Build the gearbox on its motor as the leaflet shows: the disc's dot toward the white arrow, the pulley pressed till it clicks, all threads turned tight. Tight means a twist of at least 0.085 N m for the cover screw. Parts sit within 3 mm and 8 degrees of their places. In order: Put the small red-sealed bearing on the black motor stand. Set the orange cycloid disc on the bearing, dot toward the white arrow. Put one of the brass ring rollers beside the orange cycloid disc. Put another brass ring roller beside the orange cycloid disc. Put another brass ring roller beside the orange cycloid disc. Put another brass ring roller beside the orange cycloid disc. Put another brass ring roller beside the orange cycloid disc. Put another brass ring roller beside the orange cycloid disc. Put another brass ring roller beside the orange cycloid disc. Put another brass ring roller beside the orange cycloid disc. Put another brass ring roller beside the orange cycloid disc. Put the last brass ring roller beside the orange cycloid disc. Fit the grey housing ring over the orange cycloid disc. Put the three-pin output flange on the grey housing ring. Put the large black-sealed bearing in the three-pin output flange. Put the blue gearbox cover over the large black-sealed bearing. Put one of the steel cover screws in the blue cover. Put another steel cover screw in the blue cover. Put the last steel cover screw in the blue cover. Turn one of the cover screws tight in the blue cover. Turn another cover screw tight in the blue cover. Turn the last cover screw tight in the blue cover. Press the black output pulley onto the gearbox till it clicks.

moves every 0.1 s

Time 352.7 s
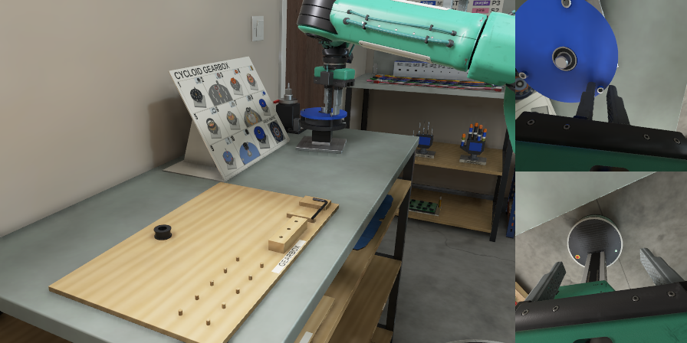C520 R627512557500600500563500578110e699460614 L557573579500600500562500421018e536502489

L500500499500557500500
L501500498500557500500
L501499498500558500500
L501499498500558500500
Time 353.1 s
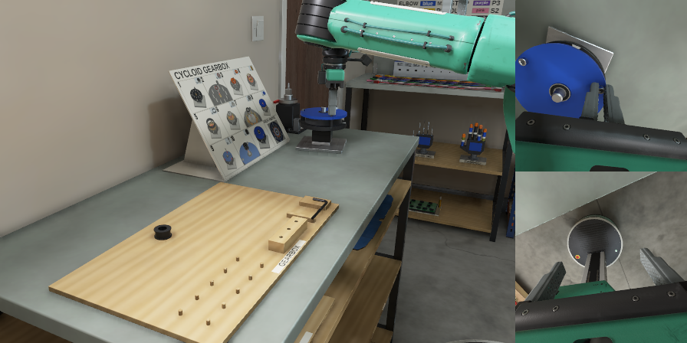C520 R627512557500600500563500578110e699460614 L556573579500600500481500402009e535506489

L501499498500558499500
L501499498500558499500
L501499498500558500500
L501499498500558500500
